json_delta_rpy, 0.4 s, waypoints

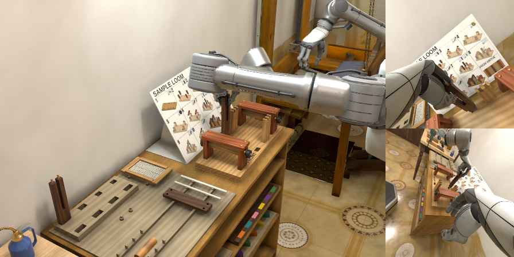R 649 -270 1003, 0 0 -100, 12 99 0, 43, tips 14 21 134, 25 80 136, 7 80 135, -11 43 71. L 688 149 947, 8 4 -100, -93 -36 -9, 10, tips 16 -37 134, 25 -64 135, 6 -63 135, -11 -47 60. Base. Camera -424 1069 1678, 71 -49 -51, -58 -82 -2

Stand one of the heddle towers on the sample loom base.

{"right": {"position": {"x": -0.2, "y": 0.3, "z": 0.3}, "rotation": {"roll": -0.1, "pitch": 0.0, "yaw": 0.0}, "grip": 0.42, "thumb": {"thumb_x": -0.2, "thumb_y": -0.1, "thumb_z": 0.0}, "index": {"index_x": 0.0, "index_y": 0.1, "index_z": 0.0}, "ring": {"ring_x": 0.0, "ring_y": 0.0, "ring_z": 0.1}}, "left": {"position": {"x": 0.7, "y": 1.6, "z": -11.7}, "rotation": {"roll": -0.2, "pitch": -0.3, "yaw": -0.5}, "grip": 0.00, "thumb": {"thumb_x": -4.0, "thumb_y": -14.0, "thumb_z": -5.0}, "index": {"index_x": 0.0, "index_y": 7.0, "index_z": -2.0}, "middle": {"middle_x": -0.2, "middle_y": 5.5, "middle_z": -3.4}, "ring": {"ring_x": 0.0, "ring_y": -0.1, "ring_z": 0.0}}, "base": {"forward": 0.1, "left": 0.0, "turn_left": 0.0}}
